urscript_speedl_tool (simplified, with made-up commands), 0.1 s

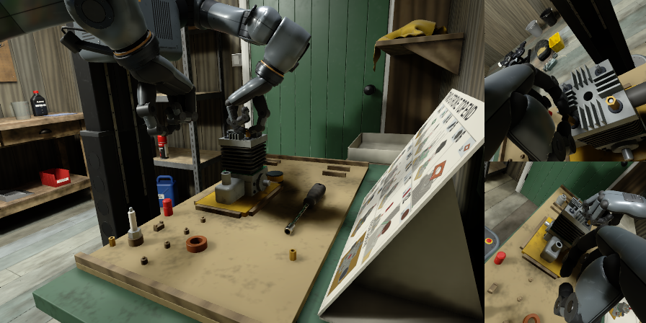R -132 86 509, 0 100 0, 49 0 87, 0, tips 17 34 107, 25 58 109, 6 44 75, -13 40 67. L 5 124 692, 0 100 -1, 96 0 -29, 0, tips 17 -34 107, 25 -57 109, 6 -45 63, -13 -42 57. Base. Camera 301, -1 26 96, 100 5 0

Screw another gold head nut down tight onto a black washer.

right: speedl(in_tool([0.000, 0.000, 0.000, 0.00, 0.00, 0.00]), a=5)
right: rq_move(255)
right: set_thumb([0.000, 0.000, 0.000])
right: set_index([0.000, 0.000, 0.000])
right: set_middle([0.000, 0.000, 0.000])
right: set_ring([0.000, 0.000, 0.000])
left: speedl(in_tool([-0.002, 0.014, 0.001, 0.01, -0.06, -2.14]), a=5)
left: rq_move(251)
left: set_thumb([0.000, 0.000, 0.000])
left: set_index([0.000, 0.000, 0.000])
left: set_middle([0.000, 0.000, 0.000])
left: set_ring([0.000, 0.000, 0.000])
set_base([0.000, 0.000, 0.00])
